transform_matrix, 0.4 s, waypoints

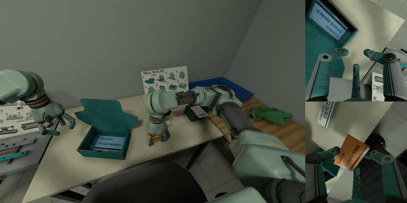R 360 -106 948, 0 0 -100, -100 -8 0, 58, tips 0 -51 146, 24 16 145, -26 16 145. L 488 309 1010, 0 0 -100, -82 58 0, 44, tips 0 30 146, 26 -15 147, -26 -15 146. Base. Camera 108 -21 1412, 74 -19 -65, -25 -97 0
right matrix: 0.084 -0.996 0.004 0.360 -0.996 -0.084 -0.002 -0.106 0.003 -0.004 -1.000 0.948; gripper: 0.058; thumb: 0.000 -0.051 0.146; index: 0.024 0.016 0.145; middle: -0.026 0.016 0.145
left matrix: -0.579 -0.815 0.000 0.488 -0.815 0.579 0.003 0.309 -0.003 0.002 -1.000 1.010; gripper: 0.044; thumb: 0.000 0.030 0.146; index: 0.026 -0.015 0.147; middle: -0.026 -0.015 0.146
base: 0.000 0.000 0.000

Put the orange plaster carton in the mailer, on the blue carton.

right matrix: -0.140 -0.990 -0.003 0.373 -0.990 0.140 0.001 0.076 0.000 0.003 -1.000 0.959; gripper: 0.043; thumb: 0.000 -0.032 0.143; index: 0.025 0.004 0.143; middle: -0.028 0.005 0.144
left matrix: -0.579 -0.815 0.002 0.488 -0.815 0.579 0.002 0.310 -0.003 0.000 -1.000 1.010; gripper: 0.045
